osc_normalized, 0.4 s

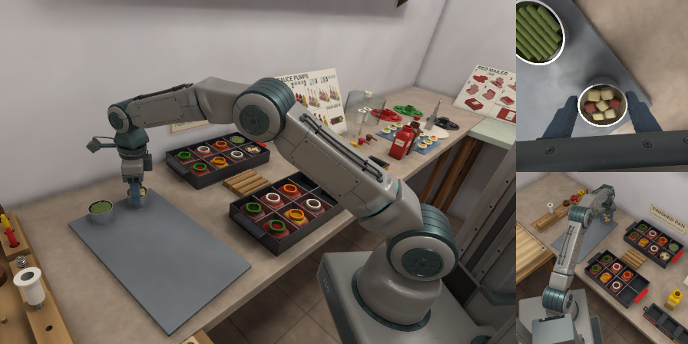R 634 -348 48, 0 0 -100, 11 -99 0, 59. Base. Camera 473 369 578, -19 -83 -53, -98 15 12

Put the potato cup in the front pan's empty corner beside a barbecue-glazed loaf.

[0.001, 0.000, 0.011, 0.000, 0.000, 0.000, 0.07, 0.000, 0.000, 0.000]
